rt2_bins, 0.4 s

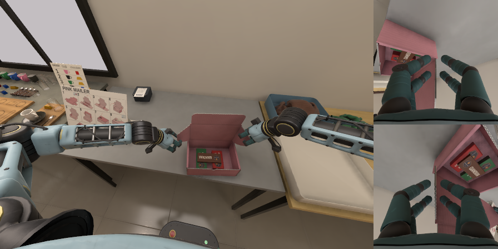R 526 -183 997, 37 25 -90, -69 71 -9, 17, tips 18 -17 131, 19 16 131, -19 16 131, -19 -16 131. L 469 135 955, 48 -34 -81, 70 70 12, 18, tips 19 17 131, 19 -17 131, -19 -17 131, -19 16 131. Base. Camera 131 15 1481, 65 12 -75, 19 -98 0

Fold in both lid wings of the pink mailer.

0 128 128 128 128 128 128 241 128 133 128 128 125 128 128 124 128 128 132 128 128 128 128 128 128 128 240 128 123 128 128 132 128 128 132 128 128 123 128 128 128 128
